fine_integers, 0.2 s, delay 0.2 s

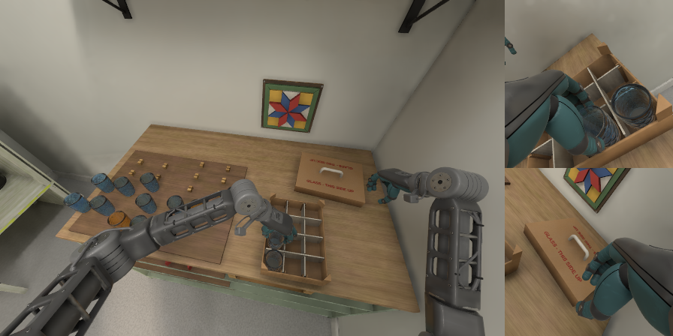R 665 -299 1035, 0 0 -100, 92 40 0, 34, tips 15 22 124, 23 71 125, 6 71 125, -10 41 67. L 478 -4 947, 0 1 -100, -6 100 1, 46, tips 15 -14 124, 23 -76 125, 6 -76 125, -10 -43 56. Base. Camera 235 19 1573, 62 16 -76, 24 -97 0
66496,-29916,103475,17163,26287,-23,3396,1454,2200,12401,2329,7095,12540,646,7098,12494,-1008,4051,6651,47786,-403,94739,1014,-31386,-80,4650,1523,-1420,12444,2335,-7579,12548,561,-7562,12522,-1007,-4285,5560,0,0,0

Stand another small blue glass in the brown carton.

66509,-29949,103487,17163,26286,-23,3406,1456,2178,12404,2329,7112,12543,644,7106,12494,-1006,4051,6660,47791,-372,94104,1010,-31391,-83,3148,1423,-2220,12344,2335,-7179,12448,561,-7162,12422,-1003,-4203,5613,-12,-1,0
